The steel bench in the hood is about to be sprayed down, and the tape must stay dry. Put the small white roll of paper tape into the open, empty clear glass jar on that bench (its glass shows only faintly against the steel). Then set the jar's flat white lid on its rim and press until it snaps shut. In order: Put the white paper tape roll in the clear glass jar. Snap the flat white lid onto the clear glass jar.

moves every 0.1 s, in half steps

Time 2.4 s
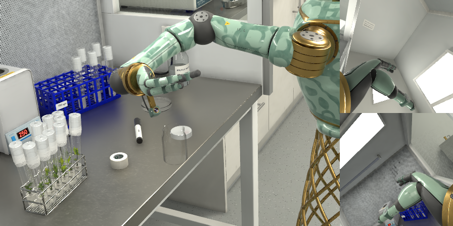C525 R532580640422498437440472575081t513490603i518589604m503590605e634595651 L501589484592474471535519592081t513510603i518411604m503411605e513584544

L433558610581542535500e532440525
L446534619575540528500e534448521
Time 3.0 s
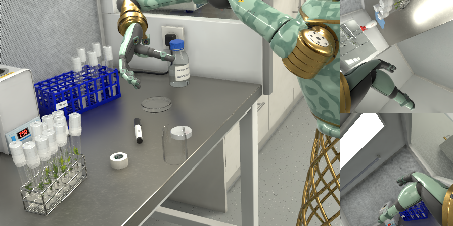C525 R533580640422498437440472575081t513490603i518589604m503590605e634595651 L485598521569537437573472563081t513510603i518411604m503411605e525566550

L499492554525518506500
L503496532514510503500
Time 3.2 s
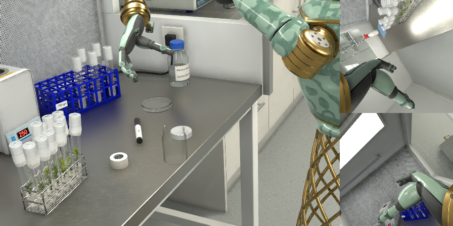C525 R533580640422498437440472575081t513490603i518589604m503590605e634595651 L484596529562546436579468553081t513510603i518411604m503411605e527565551

L503498510
L502502498502500500500
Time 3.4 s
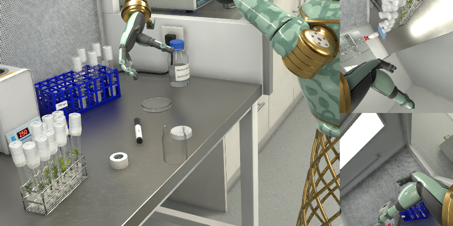C525 R533580640422498437440472575081t513490603i518589604m503590605e634595651 L484596530561547436579467552081t513510603i518411604m503411605e527564551

L503502494
hold
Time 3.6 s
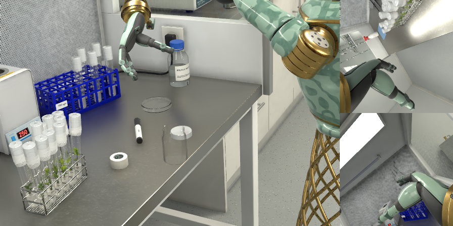C525 R532580640422498437440472575081t513490603i518589604m503590605e634595651 L484596530561547437579467552081t513510603i518411604m503411605e527564551

hold
hold
L503502494
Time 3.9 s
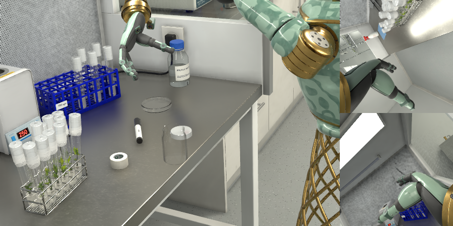C525 R533580640422498437440472575081t513490603i518589604m503590605e634595651 L484596530562547437579467552081t513510603i518411604m503411605e527564551

L505502492
L505502492
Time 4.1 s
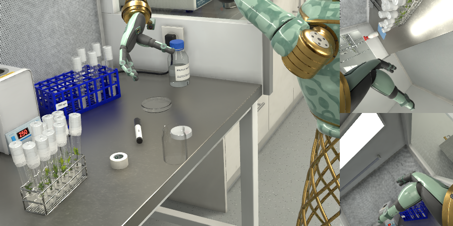C525 R533580640422498437440472575081t513490603i518589604m503590605e634595651 L484596530562547437579467552081t513510603i518411604m503411605e528564551

hold
hold
hold
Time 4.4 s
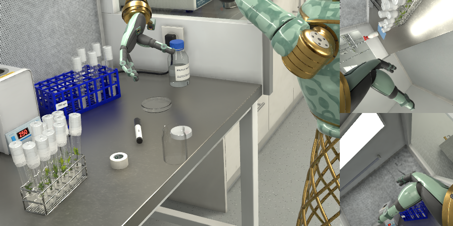C525 R533580640422498437440472575081t513490603i518589604m503590605e634595651 L484596530562547437579467552081t513510603i518411604m503411605e528564552

L502504496
L496514494504504500500
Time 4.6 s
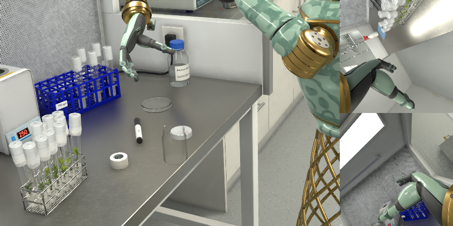C525 R533580640422498437440472575081t513490603i518589604m503590605e634595651 L484597530562547437579467552081t513510603i518411604m503411605e528564552

L487528491512508499500
L481544490518510498500
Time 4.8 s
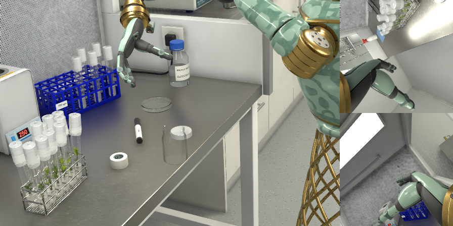C525 R533580640422498437440472575081t513490603i518589604m503590605e634595651 L482601529560550437580464547081t513510603i518411604m503411605e527564551

L475560492524514500500
L472576496530516501500
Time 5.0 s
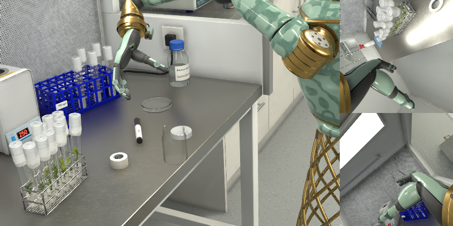C525 R533580640422498437440472575081t513490603i518589604m503590605e634595651 L479608529556556439583459539081t513510603i518411604m503411605e526564549

L470588503536516503500
L471596511545516504500
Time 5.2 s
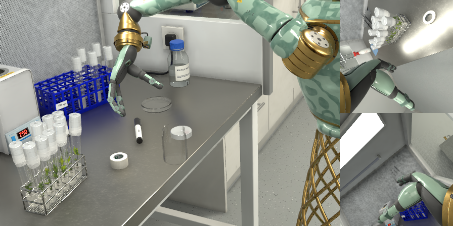C525 R533580640422498437440472575081t513490603i518589604m503590605e634595651 L476616529553562443584456531081t513510603i518411604m503411605e524564547

L474600520549514510500
L478600530553510514500
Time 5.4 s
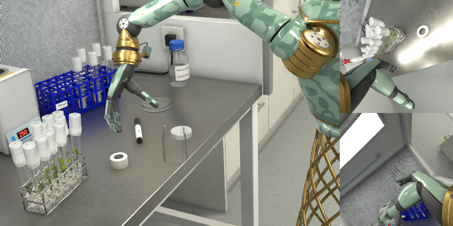C525 R532580640422498437440472575081t513490603i518589604m503590605e634595651 L472631533547576456588454515081t513510603i518411604m503410605e522565544

L481596540558506517500
L484586548558500523500
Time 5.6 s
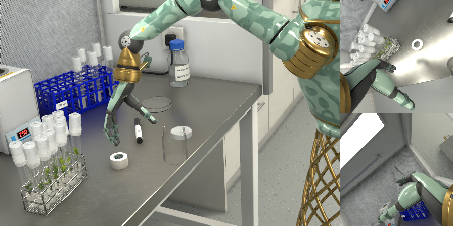C525 R533580640422498437440472575081t513490603i518589604m503590605e634595651 L469642539541587473591458504081t513510603i518411604m503410605e519565541

L486574549558494525500
L488558549557488527500
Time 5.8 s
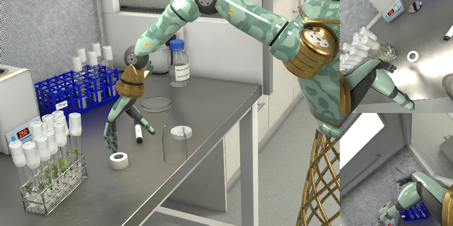C525 R533580640422498437440472575081t513490603i518589604m503590605e634595651 L467649545533594494594467498081t513510603i518411604m503410605e517566537

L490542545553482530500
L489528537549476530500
